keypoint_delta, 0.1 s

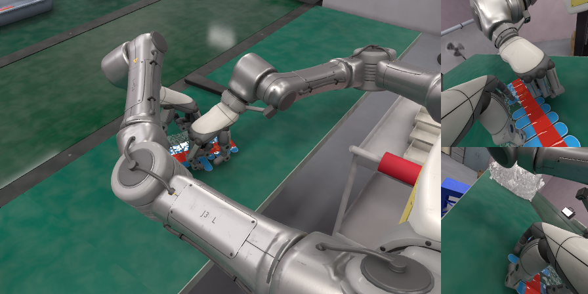R -25 660 726, -4 100 -9, -90 -8 -43, 13, tips 16 30 122, 18 71 124, 7 47 79, -11 44 71. L -86 646 801, 6 99 -16, -92 -1 -38, 46, tips 12 -9 134, 16 -95 135, 7 -47 79, -11 -44 70. Camera 666, 0 64 77, 100 0 0

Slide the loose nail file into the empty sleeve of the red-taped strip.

R501501484502499509510502513t500500500i500500500m500500500r500500500 L501506500493499497501501500t500501500i500501501m500500499r500500499
